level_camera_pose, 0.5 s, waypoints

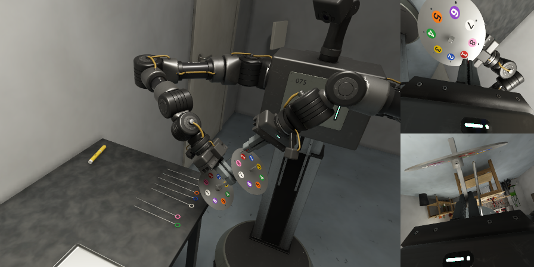R 143 536 665, 72 62 -32, 47 -9 88, 8. L 172 418 663, -51 78 35, -84 -54 -3, 3. Camera 1576, 4 50 86, 100 -9 0
R536634416572562468547491588008 L543605416449578535416446497003

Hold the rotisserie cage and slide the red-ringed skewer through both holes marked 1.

R536634416571562468547492588000 L542606417449579535416447497000
